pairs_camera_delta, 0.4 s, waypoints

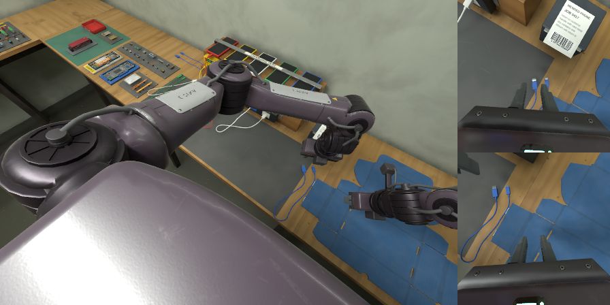R 399 154 620, 3 19 98, 100 7 -4, 25. L 295 12 691, 9 20 98, 97 20 -13, 28. Base. Camera 1526, 0 -52 -85

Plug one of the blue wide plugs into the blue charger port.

R: position x=+0 y=+1 z=+0 rotation rx=+0.0 ry=+0.0 rz=+0.0 | L: position x=+8 y=+25 z=+28 rotation rx=+0.0 ry=-3.4 rz=-5.8 | base forward=+0 left=+0 turn_left=+0.0
